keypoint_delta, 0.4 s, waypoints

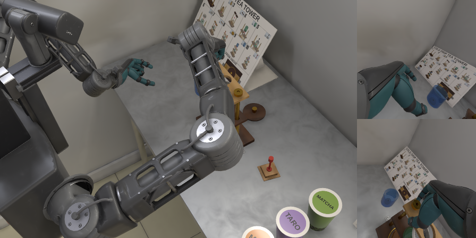R 30 920 952, 0 100 1, 53 -1 85, 30, tips 16 18 124, 15 82 126, 6 45 66, -10 42 58. L -183 1013 1016, 81 58 11, 13 0 -99, 47, tips 15 -4 124, 16 -89 126, 6 -44 74, -10 -40 66. Base. Camera 2010, -6 78 62, 100 8 0

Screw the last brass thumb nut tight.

R499500499494499491505500508t499491500i501503500m500499508r500498508 L500500500499500504500500495t500500500i500500500m500500500r500500500 B500500500
